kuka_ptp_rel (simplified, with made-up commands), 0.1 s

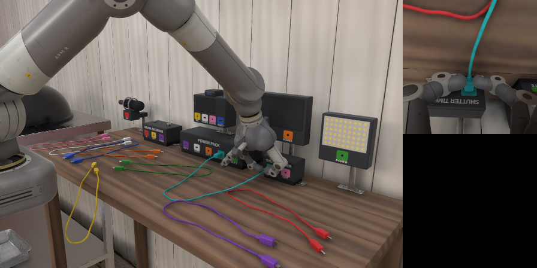R joints 60 46 43 97 -47 35 -100, 672 -277 36, 39 -1 -92, 1 100 0, 8, tips 0 -17 158, 30 126 155, 0 14 160, -30 117 164. Torso joints 718. Base. Camera -115 -783 392, 70 67 -25, 69 -72 0

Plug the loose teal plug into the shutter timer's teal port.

PTP_REL {A1 -0.26, A2 0.37, A3 0.02, A4 -0.69, A5 -0.04, A6 0.56, A7 -0.50}
GRIP(0.0)
SET_ring({ring_x 0.0, ring_y 2.8, ring_z -2.5})
SET_base({forward -0.3, left 0.0, turn_left -0.05})
